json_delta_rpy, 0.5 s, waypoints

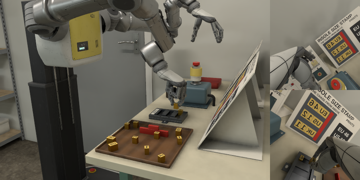R 546 16 74, -1 -1 -100, 100 -8 -1, 4, tips 16 37 134, 17 66 136, 7 48 68, -11 46 60. L 592 284 304, 0 0 -100, -100 0 0, 104, tips 9 10 133, 25 -112 135, 6 -113 135, -11 -113 131. Base. Camera 902 -974 435, -46 84 -28, 88 47 -4

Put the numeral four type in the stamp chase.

{"right": {"position": {"x": 8.3, "y": 15.8, "z": -22.9}, "rotation": {"roll": 0.7, "pitch": -0.5, "yaw": 4.5}, "grip": 0.00, "thumb": {"thumb_x": 1.0, "thumb_y": 13.9, "thumb_z": -4.1}, "index": {"index_x": 2.1, "index_y": -13.9, "index_z": -4.4}, "middle": {"middle_x": 0.0, "middle_y": 0.4, "middle_z": -0.1}, "ring": {"ring_x": 0.2, "ring_y": 0.7, "ring_z": -0.2}}, "left": {"position": {"x": 0.0, "y": -0.3, "z": 0.1}, "rotation": {"roll": 0.0, "pitch": -0.1, "yaw": 0.0}}, "base": {"forward": 0.2, "left": 0.1, "turn_left": 0.0}}
